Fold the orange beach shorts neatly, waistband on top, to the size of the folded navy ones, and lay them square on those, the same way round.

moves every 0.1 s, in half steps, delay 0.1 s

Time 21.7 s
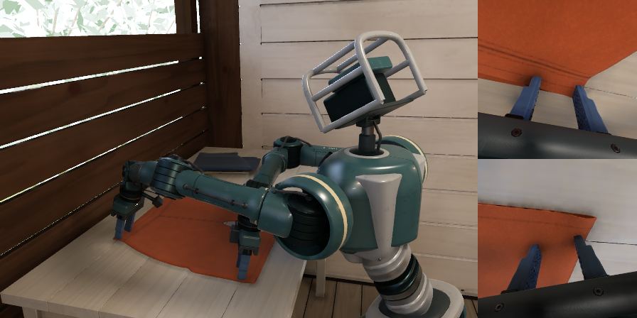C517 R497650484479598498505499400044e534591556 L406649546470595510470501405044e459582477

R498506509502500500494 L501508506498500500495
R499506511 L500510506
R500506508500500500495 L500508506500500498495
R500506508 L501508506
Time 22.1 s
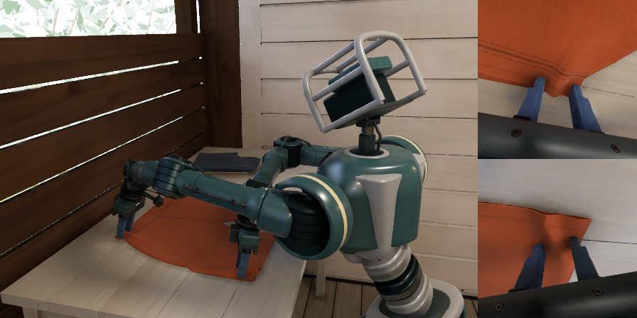C517 R497650485479598498505500400034e534591557 L407649547470595509470500405034e459582478

R498508509502502500494 L501508506500500500495
R498506509 L502508508
R500506508502500500495 L500510506500500500494
R500508510 L500510506
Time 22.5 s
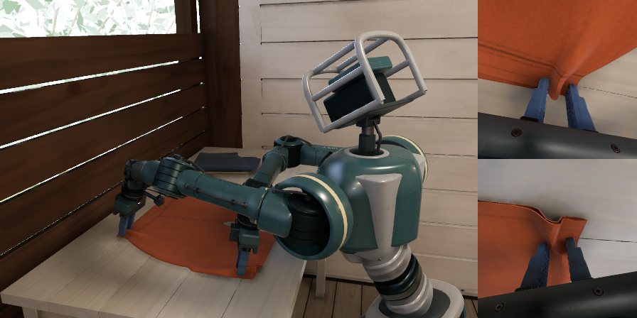C517 R496650487479598499504500400024e535591558 L407649549470595510470500405024e460583479

R500506508502500500494 L500508506500500500495
R500506508 L501508506
R500508508500500498495 L501510506498500500495
R500508510 L500510508
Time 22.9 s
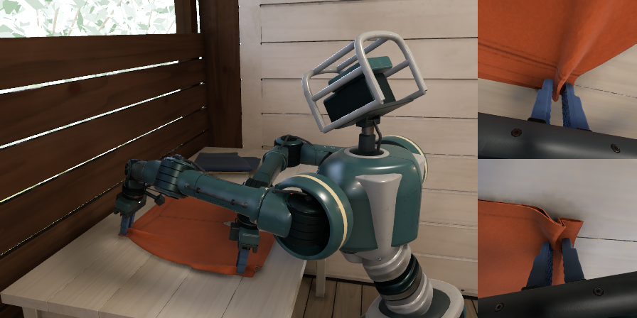C517 R496650488479598499505500400014e535591559 L408649550470595510470500405014e460583480

R500506510502500500495 L500508506500500500495
R500506506502500500495 L499508504502500500495
R501508504 L499510502
hold
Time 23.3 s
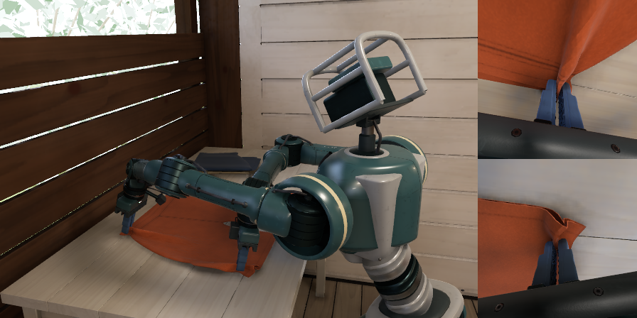C517 R496650489479598499505500400005e536591560 L408649551470595509470500405006e461583481

hold
R500508502501500498490 L499508502500500500490
hold
hold
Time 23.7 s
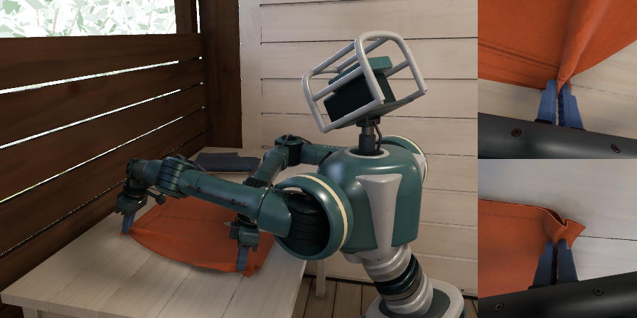C517 R496650489479598499505500400004e536591560 L408649551470595509470500405005e461583481

hold
R501496504500502498500 L499504502
R501484504497504497500 L499498502
R503466503495508497500 L499490502500502502500
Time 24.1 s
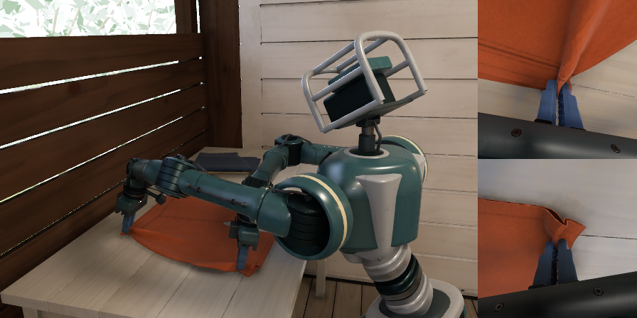C517 R496649490480598499504500400004e536591560 L408649551470595509470500405005e461583481

R505450503493510498500 L501480504500504506500
R506438507491512496500 L501472506500504508500
R507432513490514494500 L502468508500504506500
R510432514488516495500 L502468508500504506500
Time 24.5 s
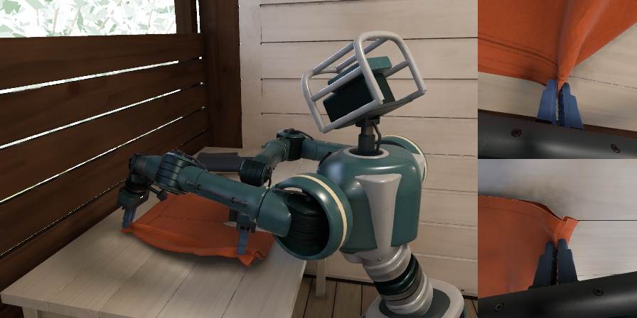C517 R497638491482598495495494400004e537587563 L408644552467594510468498405005e461580481

R511432518488516495500 L502468510502504508500
R512434522488514495500 L502468510502504508500
R513436526488514495500 L503468512500504508500
R514440530488514493500 L503470514500504508500
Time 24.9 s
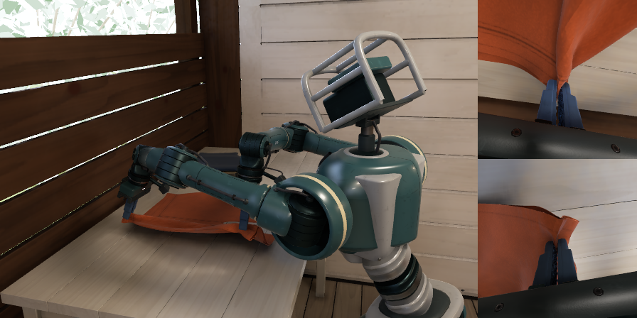C517 R499623496484598488483486402004e540582568 L409637554462592511465497406005e462576480

R514442533488514493500 L504472516500504506500
R517444537488514493500 L504472517501504506500
R518444539488514493500 L505474519502504508500
R518448541488514493500 L505476519500504508500
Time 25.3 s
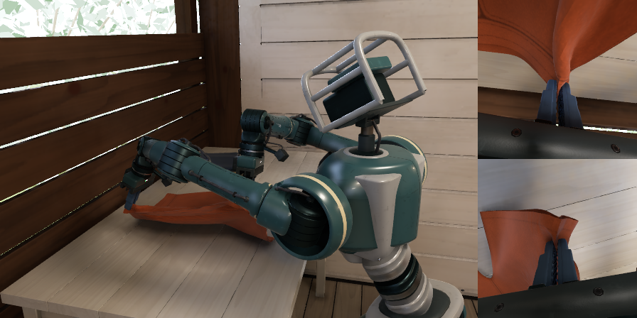C517 R502610504487597481472478406004e546579575 L411631557459590513462496407005e463573481

R519454543487512491500 L503476520500504508500
R519460543488510493500 L503478520502504508500
R518466539488510493500 L504482517501504506500
R514476530490508494500 L503488514
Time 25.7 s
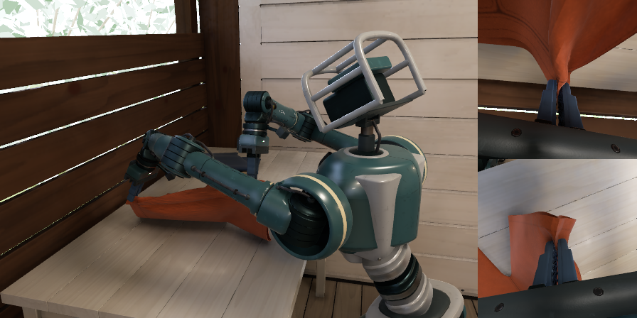C517 R506600514489596474463472412004e552578582 L412626561455588514460494409005e465571484

R509486518495504495500 L500492510501502504500
R506494509497502497500
hold
hold
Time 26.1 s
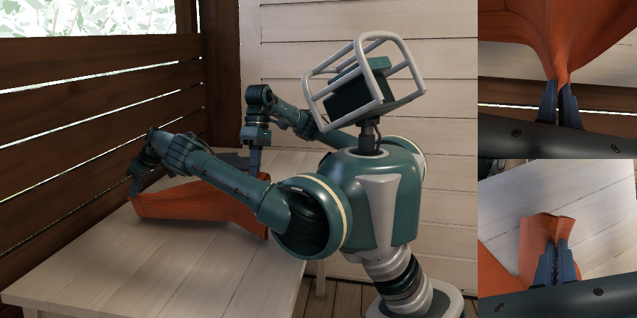C517 R507597518490595471459470414004e555578586 L413624563454587515459493409005e466570485

R501500498
hold
hold
hold
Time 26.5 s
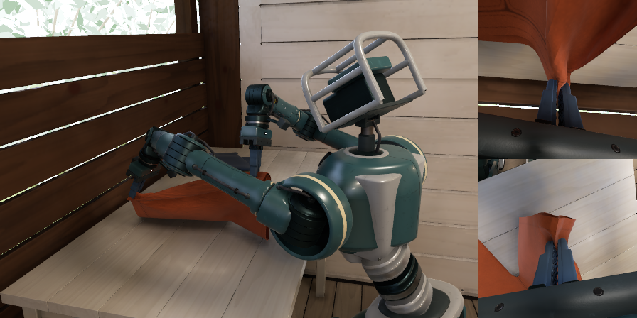C517 R507597518491595471459470414004e555578586 L413624563454587515459493409005e466570485

B501497501
B503493503
B504489504
B505485506
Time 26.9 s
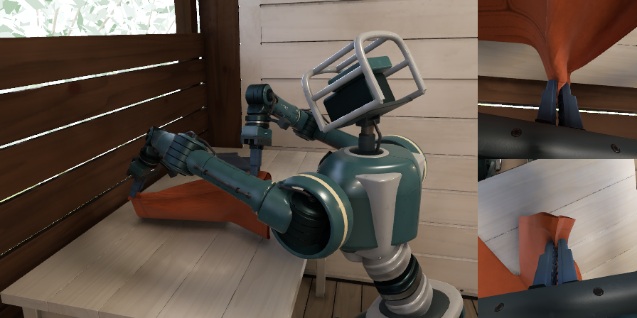C517 R508597519491595471459470414004e555578587 L413624563453587515459494409005e467570486

B507482507
B508479508
B509476509
B510473511
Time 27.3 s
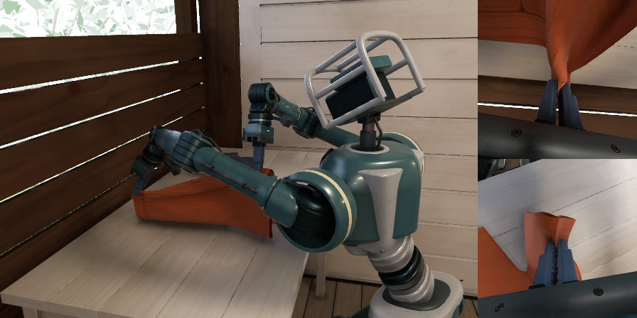C517 R510597526491595471461470413004e556578594 L415624568453587513461494408005e470570491

B511470512
B512468513
B513466513
B514465513
